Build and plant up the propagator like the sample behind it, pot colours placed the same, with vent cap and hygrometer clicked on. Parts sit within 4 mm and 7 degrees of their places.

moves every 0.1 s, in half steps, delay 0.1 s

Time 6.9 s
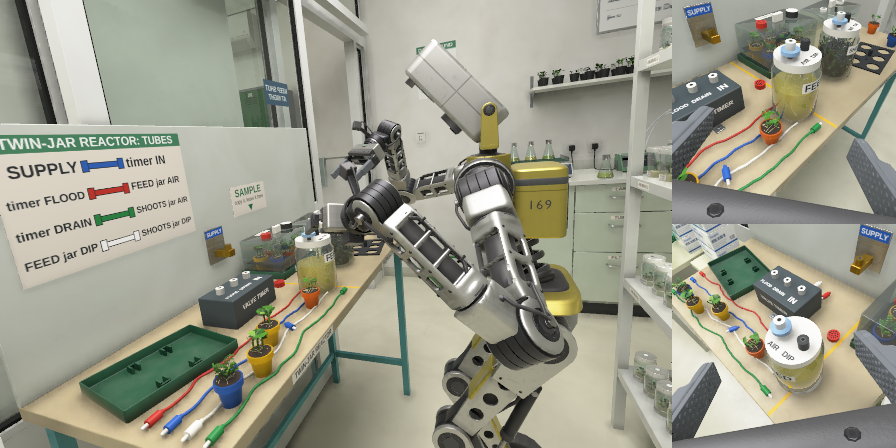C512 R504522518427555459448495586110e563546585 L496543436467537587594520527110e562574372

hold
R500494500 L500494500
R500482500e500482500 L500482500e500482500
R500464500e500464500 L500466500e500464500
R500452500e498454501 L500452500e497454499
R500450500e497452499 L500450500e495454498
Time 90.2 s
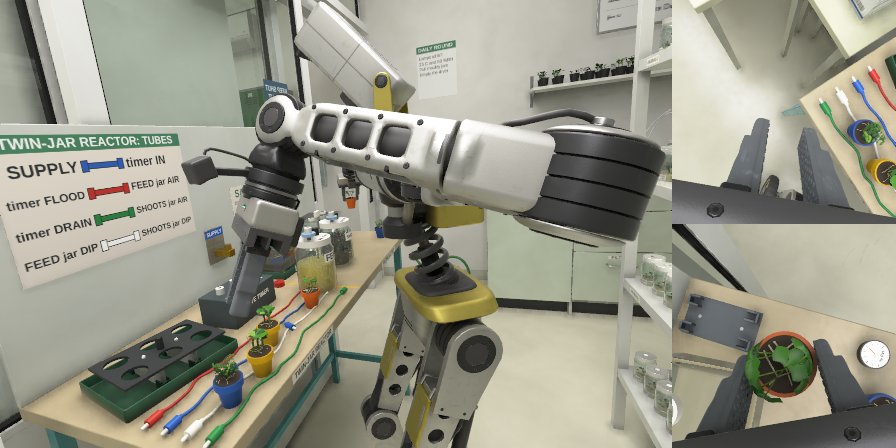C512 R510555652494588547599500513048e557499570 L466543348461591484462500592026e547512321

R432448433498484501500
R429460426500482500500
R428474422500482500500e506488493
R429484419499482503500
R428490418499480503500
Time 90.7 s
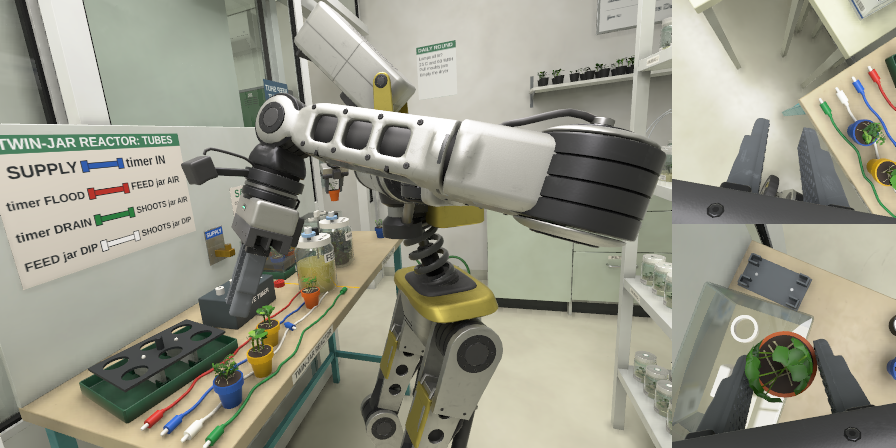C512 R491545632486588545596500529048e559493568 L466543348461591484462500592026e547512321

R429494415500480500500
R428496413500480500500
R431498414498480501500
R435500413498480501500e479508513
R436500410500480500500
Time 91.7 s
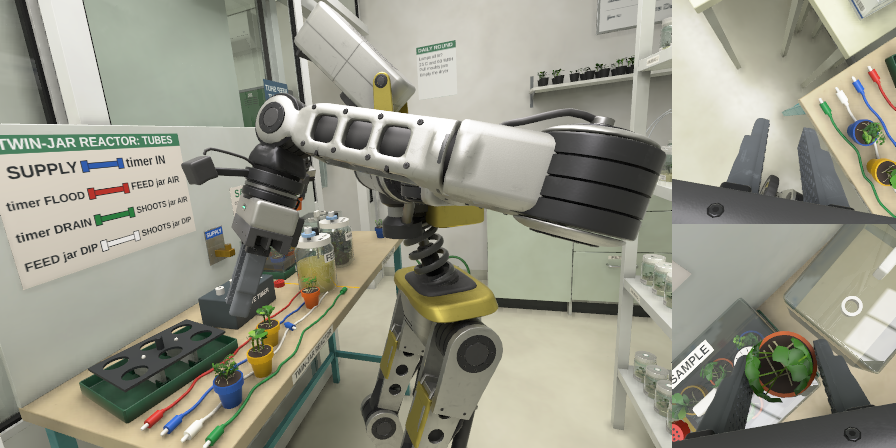C512 R455544583470588537578500562048e543494574 L466543348461591484462500592026e547512321

R444504404500480500500
R448506403500480500500
R450506402500480500500
R451506399500480500500
R451508399498480501500
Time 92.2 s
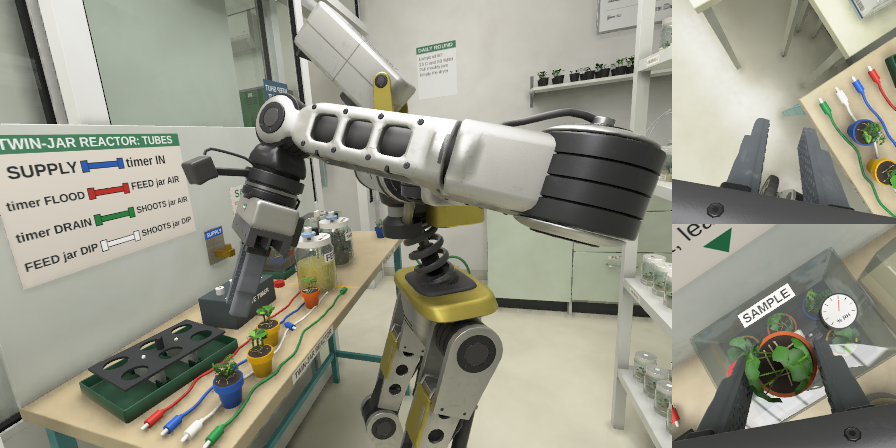C512 R442545559465588532567500574048e526501579 L466543348461591484462500592026e547512321

R453508400498480501500
R457508399500480500500
R458510396500480500500e392568465
R460512395500478500500
R462510395500478500500
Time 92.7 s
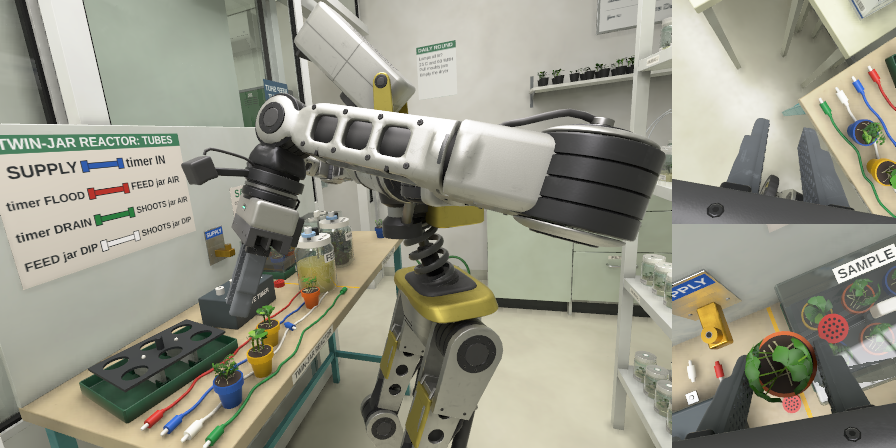C512 R429548529459588523550500587048e491523571 L466543348461591484462500592026e547512321

R465512393500480500500e414526445
R466514395500480500500e423496446
R468514394498480501500e432484448
R470514393498480501500e435492439
R474516392500480500500e438492435
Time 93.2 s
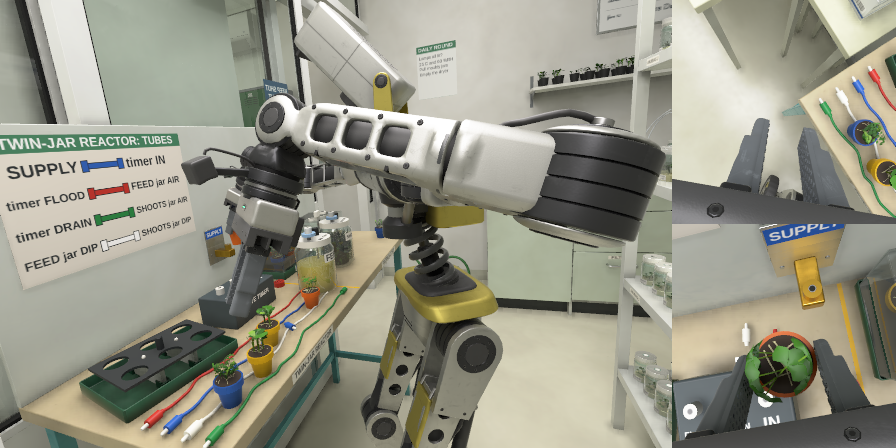C512 R421551503456588516534500594048e473525559 L466542348461591484462500592026e547512321

R476518393500480500500e442492431
R477516395498480501500
R479516394498480501500
R480518391500480500500
R482520390500480500500
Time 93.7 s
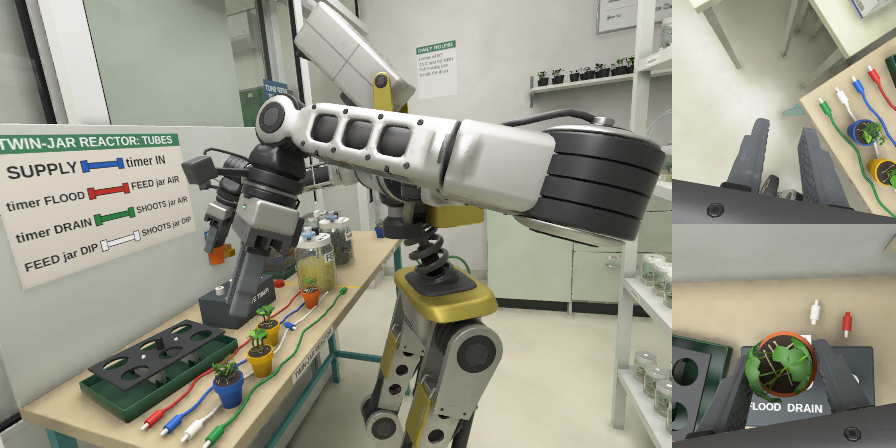C512 R415556473454588508516500599048e458525539 L466543348461591484462500592026e547512321

R484520391498480501500
R487520393498480501500
R489520392498482501500
R489520392501482502500
R491520393501480502500
